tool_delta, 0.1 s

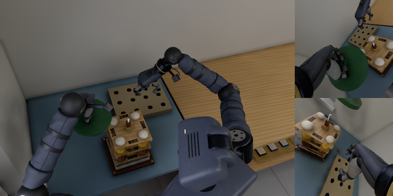R 62 964 830, 0 100 -1, -96 0 -28, 36, tips 15 12 111, 15 82 112, 6 44 74, -10 40 66, -21 39 59. L -155 857 622, 0 100 0, -4 0 -100, 12, tips 17 -28 107, 18 -64 108, 6 -45 63, -10 -43 56, -22 -42 50. Base. Camera 1199, 5 77 64, 100 -7 0

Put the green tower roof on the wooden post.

R500500500500500500499t500500499m500500500r500500500l500500500 L503499500500500500488t499493496i502511495m500500500r500501500l501500500 B500500500
